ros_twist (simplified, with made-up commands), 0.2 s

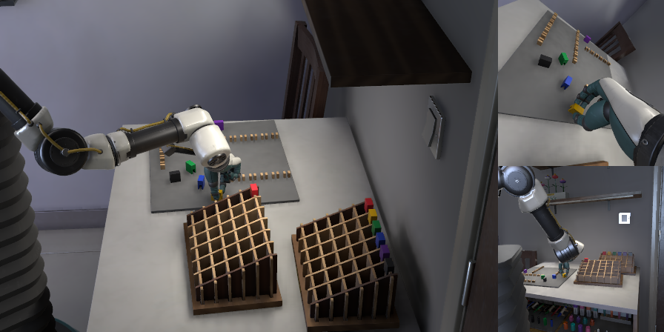R 507 -364 33, 3 3 -100, 74 67 4, 13, tips 15 31 124, 24 60 125, 6 59 125, -10 41 66, -21 39 60. Base. Camera -372 -1645 1067, 51 68 -53, 79 -61 -1

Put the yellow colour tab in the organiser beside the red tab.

twist: {linear: {x: 0.002, y: 0.002, z: -0.006}, angular: {x: 0.00, y: 0.00, z: 0.00}}
gripper: {position: 0.006}
thumb: {thumb_x: 0.000, thumb_y: 0.007, thumb_z: 0.000}
index: {index_x: 0.000, index_y: -0.017, index_z: 0.000}
middle: {middle_x: 0.000, middle_y: -0.015, middle_z: 0.001}
ring: {ring_x: 0.000, ring_y: 0.000, ring_z: 0.000}
little: {little_x: 0.000, little_y: 0.000, little_z: 0.000}
cmd_vel: {linear: {x: 0.000, y: 0.000}, angular: {z: 0.00}}
